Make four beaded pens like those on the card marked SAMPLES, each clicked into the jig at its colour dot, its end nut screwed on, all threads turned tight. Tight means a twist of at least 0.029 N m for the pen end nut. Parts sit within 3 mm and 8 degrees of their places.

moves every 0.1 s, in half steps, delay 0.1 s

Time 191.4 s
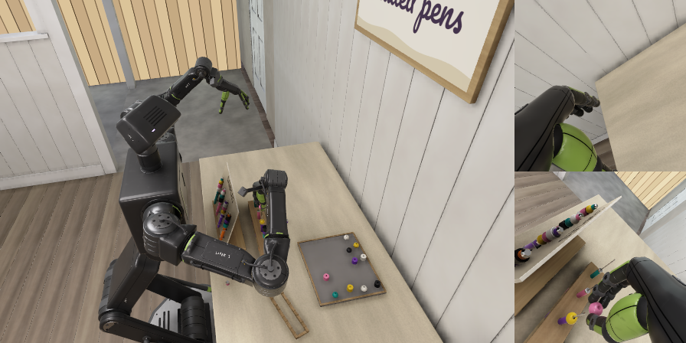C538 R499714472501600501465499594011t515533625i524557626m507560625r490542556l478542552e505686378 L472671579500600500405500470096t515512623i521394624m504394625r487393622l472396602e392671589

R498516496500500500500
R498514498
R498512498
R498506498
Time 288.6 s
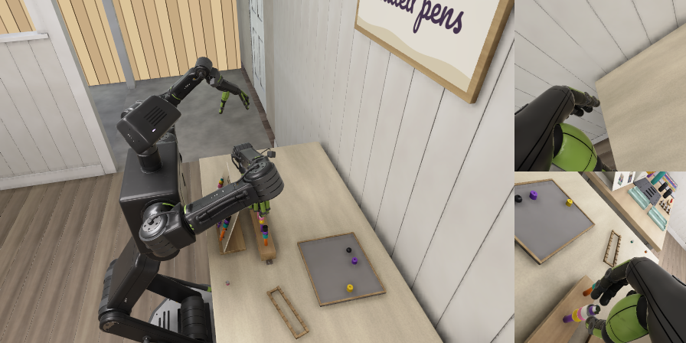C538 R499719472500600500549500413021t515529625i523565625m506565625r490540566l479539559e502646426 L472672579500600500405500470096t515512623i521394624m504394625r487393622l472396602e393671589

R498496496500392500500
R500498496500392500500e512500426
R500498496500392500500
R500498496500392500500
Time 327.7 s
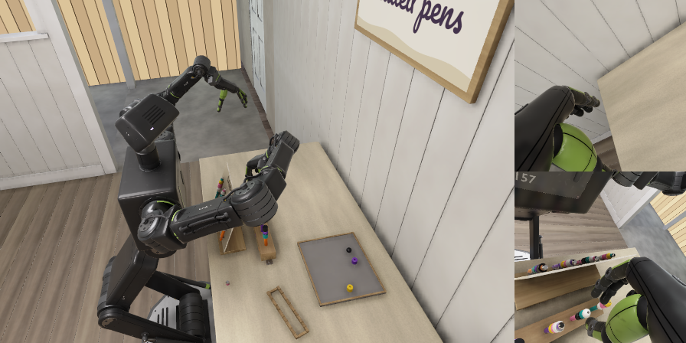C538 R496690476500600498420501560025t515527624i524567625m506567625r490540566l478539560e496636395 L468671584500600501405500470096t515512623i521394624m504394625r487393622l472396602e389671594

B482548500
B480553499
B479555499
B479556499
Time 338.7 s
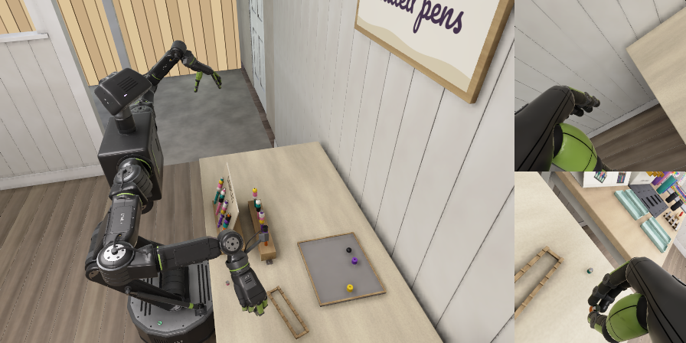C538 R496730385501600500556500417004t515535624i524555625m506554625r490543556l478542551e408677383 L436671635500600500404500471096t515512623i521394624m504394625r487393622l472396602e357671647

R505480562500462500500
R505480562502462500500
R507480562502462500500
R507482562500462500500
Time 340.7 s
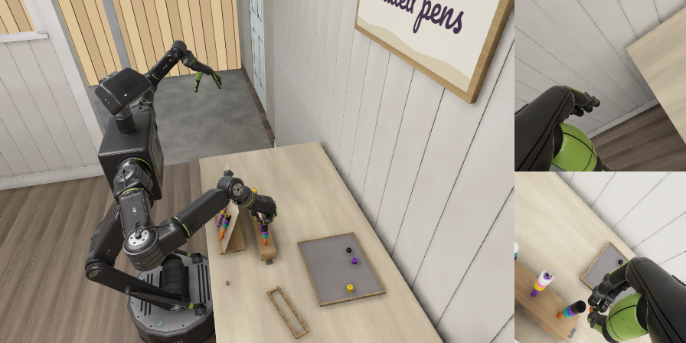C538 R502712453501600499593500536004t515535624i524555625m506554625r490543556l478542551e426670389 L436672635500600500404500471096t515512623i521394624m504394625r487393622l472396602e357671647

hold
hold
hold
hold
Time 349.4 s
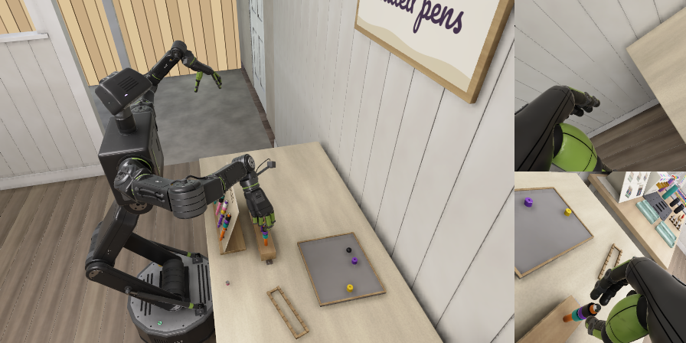C538 R502718455500600500560500420021t515528624i524565626m506565625r490540566l479539559e451650411 L436671635500600500404500471096t515512623i521394624m504394625r487393622l472396602e357671647

R498498496502394500500
R498498496500394500500
R500498496500400500500
R502498496502410500500
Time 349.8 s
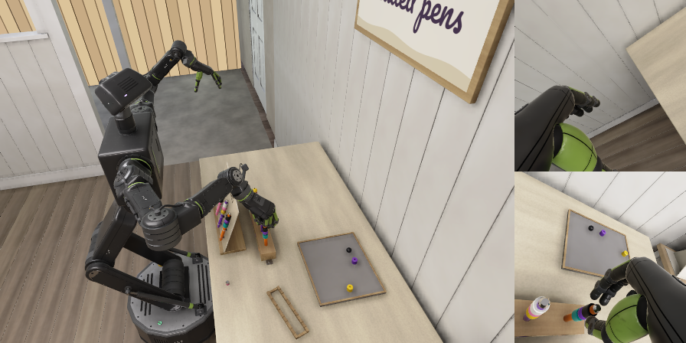C538 R502718455500600499599500487021t515528624i524565626m506565625r490540566l479539559e435661395 L436671635500600500404500471096t515512623i521394624m504394625r487393622l472396602e357671647

R502498498502418500500
R502498498502424500500
R502498498502440500500
R500498498502468500500
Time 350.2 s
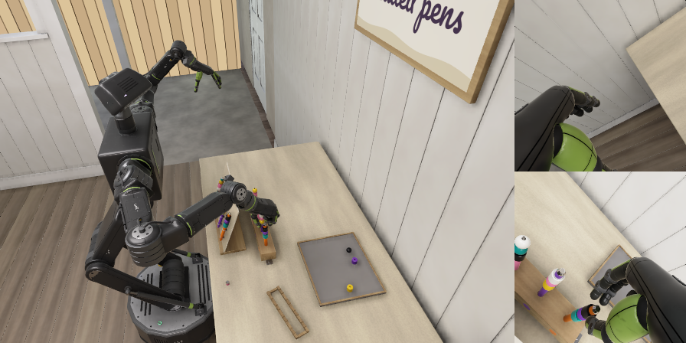C538 R502718455501600499588500548021t515528624i524565626m506565625r490540566l479539559e427667389 L436671635500600500404500471096t515512623i521394624m504394625r487393622l472396602e357671647

R500498498
hold
hold
R498500498t500504500i500494500m500495500
R498502496
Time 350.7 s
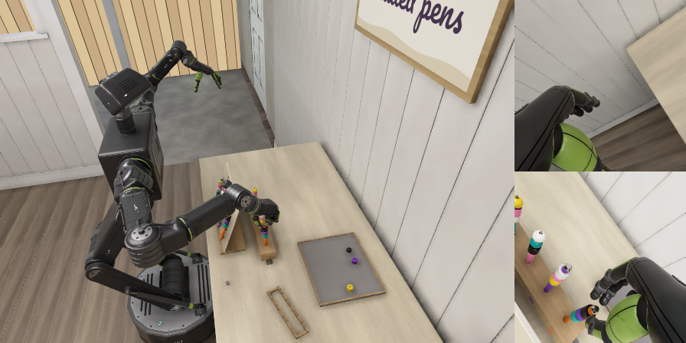C538 R502717455501600500580499560021t515529624i524564626m506565625r490540566l479539559e427667389 L436671635500600500404500471096t515512623i521394624m504394625r487393622l472396602e357671647

Ri500494500m500494500
R498500498500504500500t500504501i500493500m500494500
R498500500500528500500i500494500m500494500
R498502500500556500500t500504500m500494499
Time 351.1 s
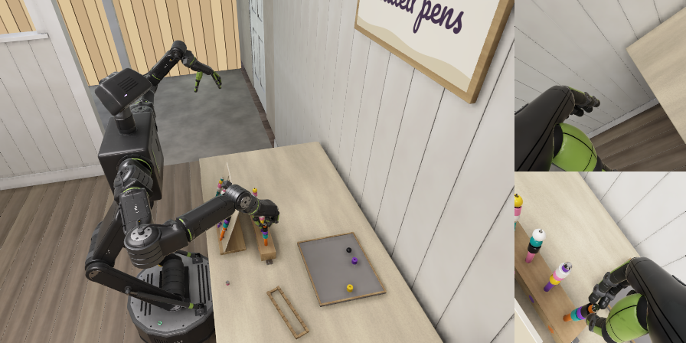C538 R502718454501600500581499559011t515533624i524558626m506558626r490540566l479539559e426668389 L436671635500600500404500471096t515512623i521394624m504394625r487393622l472396602e357671647

R498500500500576500500t500507499i500500499m500499499
R498500500500586500500t500506498i499496499m500498499
R500500502500594500500t501510497i499494498m500496498r500500497l500501498
R500498502500600498500i498493498m499494498l501500497
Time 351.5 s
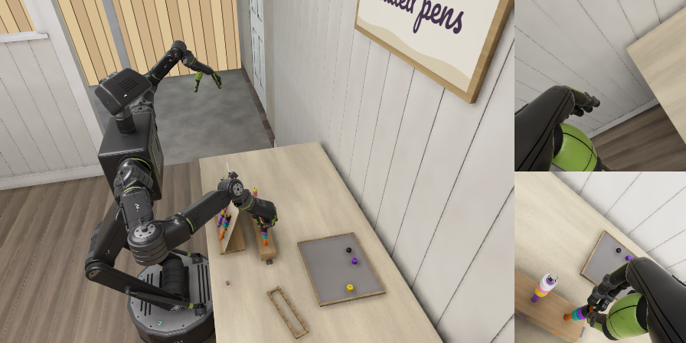C538 R502719454500600500599500511005t515536625i524555626m506556626r490540566l479539559e430666391 L436671635500600500404500471096t515512623i521394624m504394625r487393622l472396602e357671647

R500498502498606498500t501509497m499494497r500500497
R500498502498608500500r500500497l501500497
R500498502500606500500i499494498m500495498r500500497
R500498502500608500500l500500498
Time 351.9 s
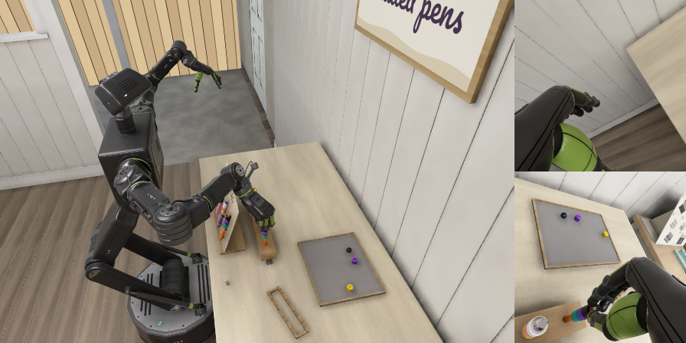C538 R502719455501600501579499439003t515536624i524554626m506555625r490540562l480539556e446659402 L436671635500600501404500471096t515512623i521394624m504394625r487393622l472396602e357671647

R498498500500608502500r500500497l500500498e561476578
R498498500500606502500e549464577
R500498500498606500500r500501497l500501498e538466572
R500498500500608500500
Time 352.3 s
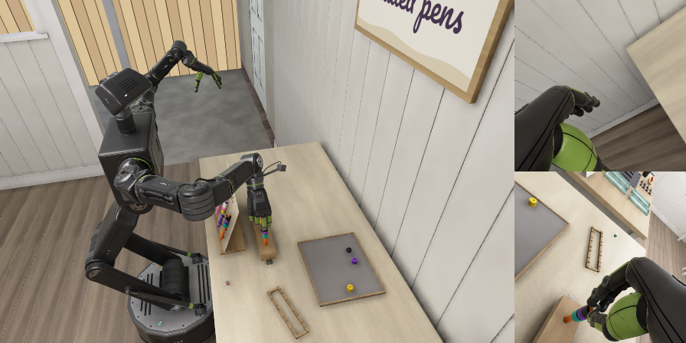C538 R502719455501600501512500401003t515536624i524553626m506555625r490540559l479539554e458654418 L436671635500600500404500471096t515512623i521394624m504394625r487393622l472396602e357671647

R498498498500608500500e525508539
R498498496500606500500r499501499l500501499
R500498496500604500500
R500498496502606498500
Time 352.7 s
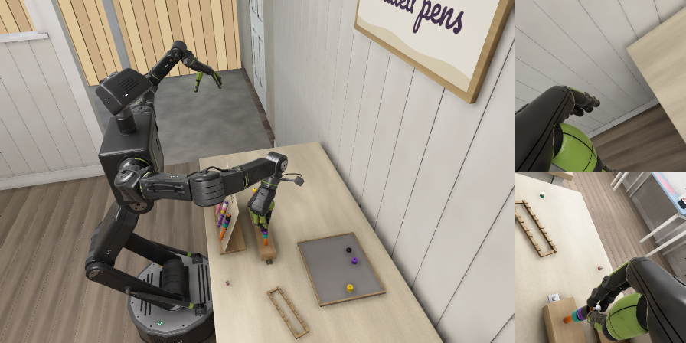C538 R503719455501600499436500423003t515536624i524553626m506555625r490541557l479540552e464654428 L436671636500600500404500471096t515512623i521394624m504394625r487393622l472396602e357671647

R500498496500606498500r500501499l500501499
R498498496500606500500e492512481
R498498496502606498500
R498498496500606498500
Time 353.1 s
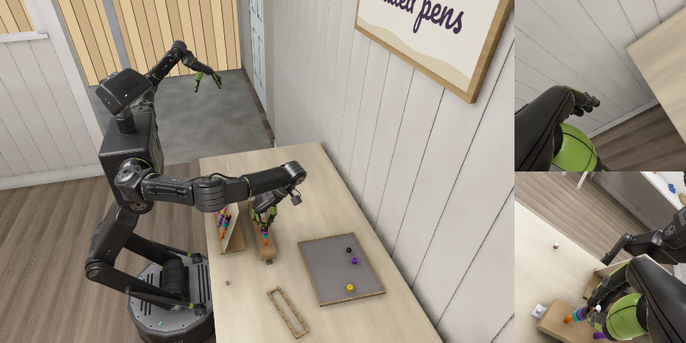C538 R503719455501600499400501492003t515536624i524553626m506555625r490542556l478542551e464659426 L436671635500600500404500471096t515512623i521394624m504394625r487393622l472396602e357671647

R498498496500604498500
R498498496502606498500
R497498494502606498500
R498498496502606498500
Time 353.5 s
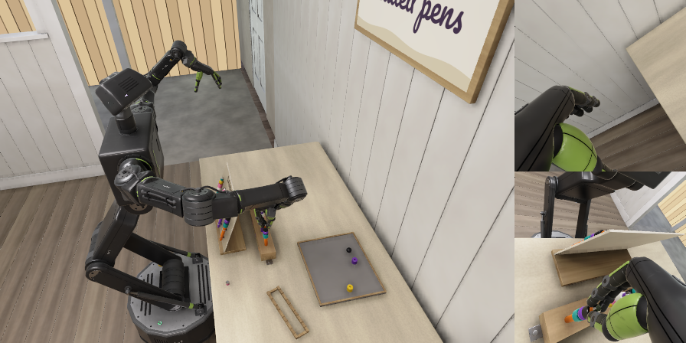C538 R503719455501600499424501566003t515536624i524553626m506555625r490542556l478542551e457661414 L436671635500600500404500471096t515512623i521394624m504394625r487393622l472396602e357671647

R496498496500606498500
R496498498500606498500
R496498500500602498500
R496498500500598496500
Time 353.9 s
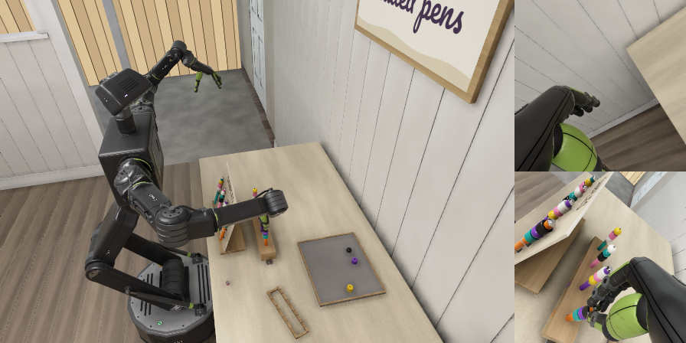C538 R503719454500600499494501600003t515536624i524553626m506555625r490542556l478542551e442662399 L436671635500600500404500471096t515512623i521394624m504394625r487393622l472396602e357671647

R496498500500590496500
R496498500502580496500
R496498500502560498500
R498496500502532498500
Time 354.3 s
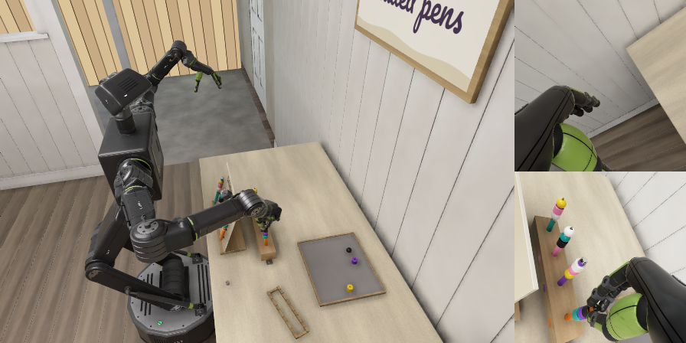C538 R502719454500600500558500582003t515536624i524553626m506555625r490542556l478542551e429665391 L436671635500600500404500471096t515512623i521394624m504394625r487393622l472396602e357671647

hold
hold
hold
hold
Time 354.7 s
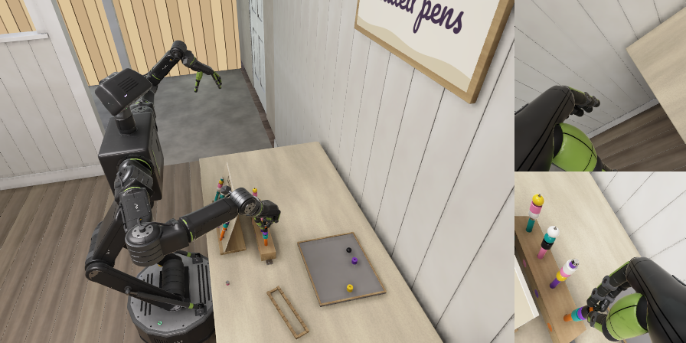C538 R502719454501600500569499573003t515536624i524553626m506555625r490542556l478542551e427666390 L436671635500600500404500471096t515512623i521394624m504394625r487393622l472396602e357671647

hold
hold
R496496500
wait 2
R500494500t501508498i499496499
R500494500498494500500t500503499i499498499m500498499
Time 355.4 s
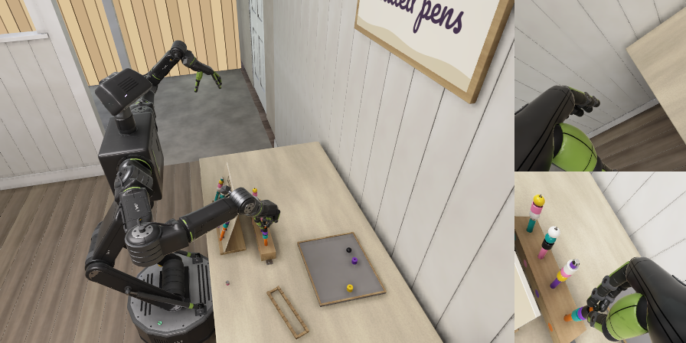C538 R502719454501600500569499573003t515536624i524553626m506555626r490542556l478542551e427666389 L436671635500600500404500471096t515512623i521394624m504394625r487393622l472396602e357671647

R500494500498470500500t500499500i500501500m500501500
R500494500500444500500t500497500i500503500m500503500
R500496500500422502500t500496500i500504500m500505500e540502520
R500498500500408502500t500491500i500513500m500510500r500500503l500499503
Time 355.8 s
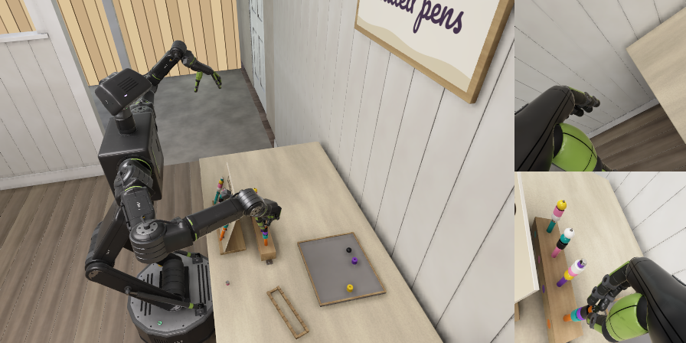C538 R502718454501600500545500589008t515533625i525555626m506557626r490542556l478542551e430665391 L436671635500600500404500471096t515512623i521394624m504394625r487393622l472396602e357671647

R500502500500400500500t500495500i499511499m500508500r500499504
R502498500500394498500t500498500i499507500m500505500r500497504l501498506
R500498500500392500500r500499505l500499503
R498498500500392500500i500499500l500500503
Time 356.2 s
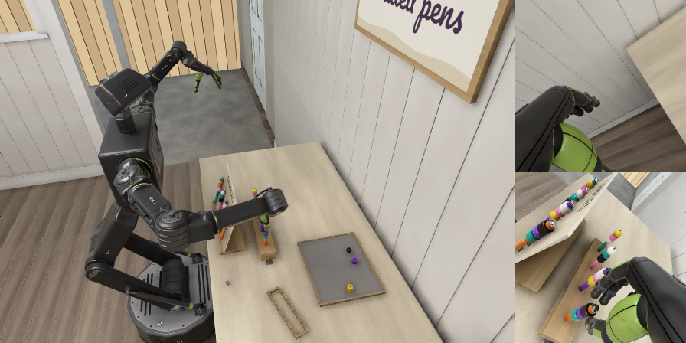C538 R503718454502600500472501596023t515528625i524566626m506565626r490540560l478540555e443665400 L436671635500600501404500471096t515512623i521394624m504394625r487393622l472396602e357671647

R498500500498394500500r500500504l500500502e569486575
R500500500498394500500r500500502
R500498500498394500500r500500502
R498500498498392498500r500500502l500500501
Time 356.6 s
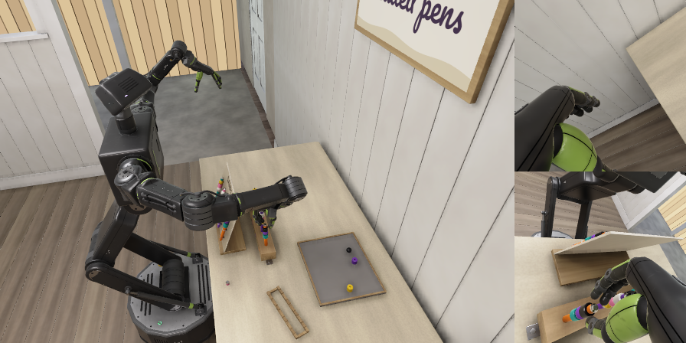C538 R503718455502600502412501547022t515529625i524565625m506565626r490540564l478540558e458663415 L436671635500600500404500471096t515512623i521394624m504394625r487393622l472396602e357671647

R498500498498392498500e528476553
R498498498496392498500e520460548
R498496496496394498500
R498498496498394500500l501499501e500470516
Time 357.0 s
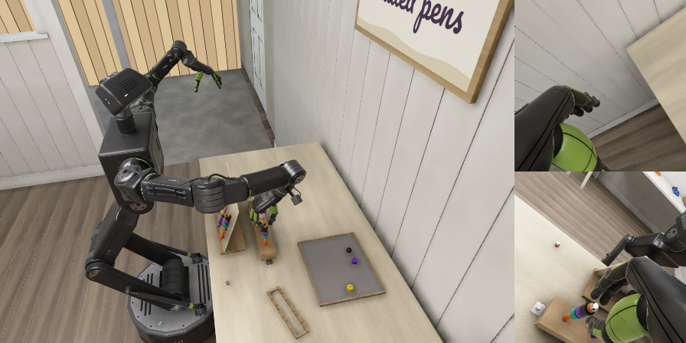C538 R503718455502600501405502469022t515529625i524565625m506565626r490540566l478540559e464659426 L436671635500600500404500471096t515512623i521394624m504394625r487393622l472396602e357671647

R500498498500394500500
R500498498500394498500
R498500498500394500500
R496498498500394500500
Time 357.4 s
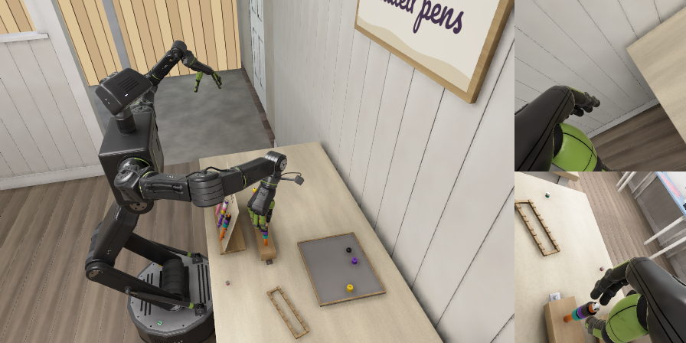C538 R503718455502600502456502410022t515529625i524565625m506565626r490540566l479539560e463653427 L436671636500600500404500471096t515512623i521394624m504394625r487393622l472396602e357671647

R498498496500394500500
R498498496500394500500
R498498498500394500500
R498498498500396500500
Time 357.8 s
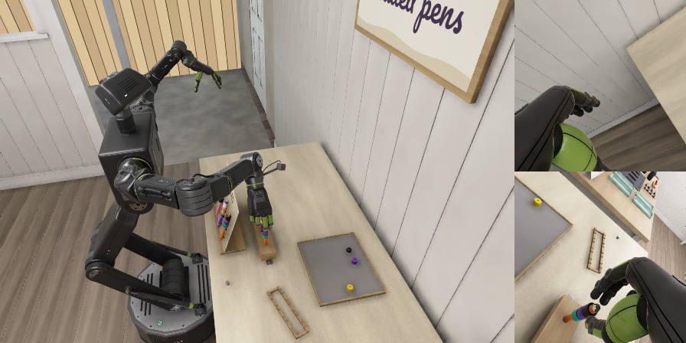C538 R503718455500600501534501406022t515529625i524565625m506565626r490540566l479539560e456652417 L436671635500600500404500471096t515512623i521394624m504394625r487393622l472396602e357671647

R498500496500396500500
R496500496500394500500
R496498496500394500500
R498498496502396500500
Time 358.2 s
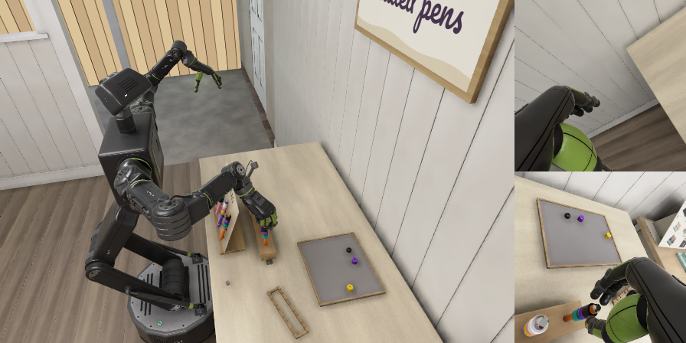C538 R502718455499600500591500459022t515529625i524565625m506565626r490540566l479539560e443657401 L436671635500600500404500471096t515512623i521394624m504394625r487393622l472396602e357671647

R500498496502402500500
R500498496502408498500
R502498498502416500500
R502498498502424500500
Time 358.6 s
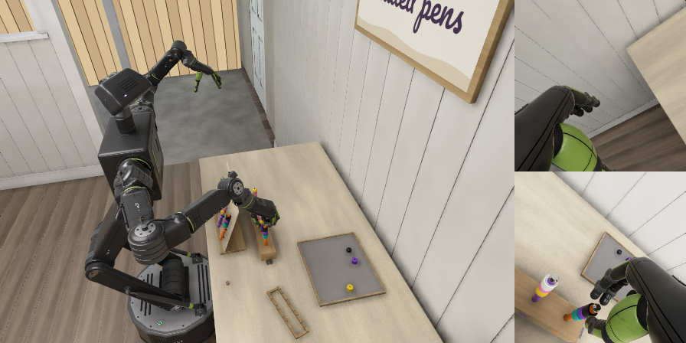C538 R502718455501600499596500529022t515529625i524565625m506565626r490540566l479539560e429666390 L436671635500600500404500471096t515512623i521394624m504394625r487393622l472396602e357671647

R502498498502440500500
R502498498502468500500
hold
hold
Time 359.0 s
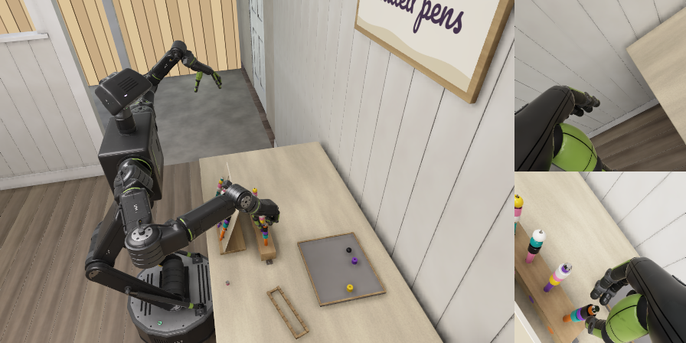C538 R503718454501600500580499560022t515529625i524565625m506565626r490540566l479539560e427668389 L436671635500600500404500471096t515512623i521394624m504394625r487393622l472396602e357671647

hold
hold
R498500498
R498502498
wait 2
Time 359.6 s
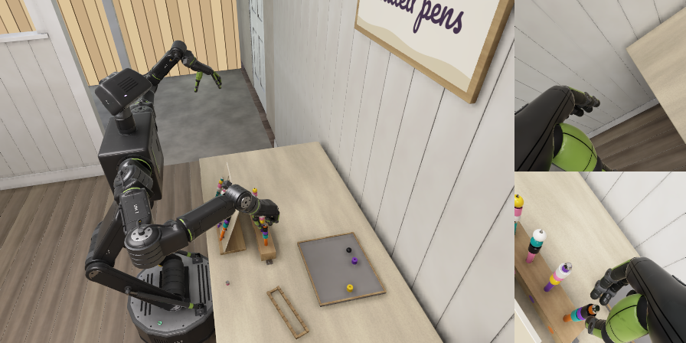C538 R502718454501600500580499560022t515529625i524565625m506565626r490540566l479539560e426668389 L436671635500600500404500471096t515512623i521394624m504394625r487393622l472396602e357671647

hold
Rt500506500i500495500m500494500
hold
Rt500506500i500495500m500494500
Rt500505500i500494500m500494500
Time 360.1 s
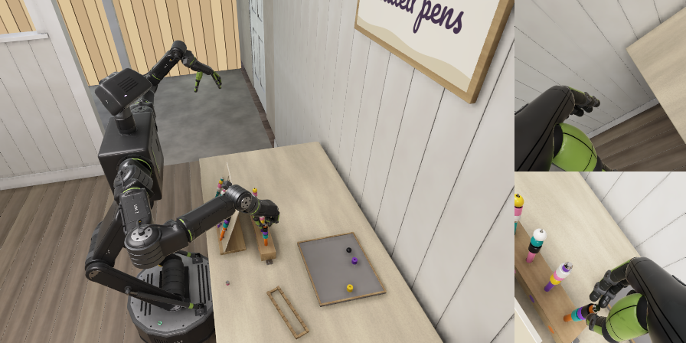C538 R502718454501600500580499560012t515533625i524561626m506560626r490540566l479539560e426668389 L436671635500600500404500471096t515512623i521394624m504394625r487393622l472396602e357671647

Rt500505500i500495500m500494500
Rt500505500i500494500m500494500
Rt500502499i500498499m500498499
Rt500507498i499497499m500497498r500500499l500500499
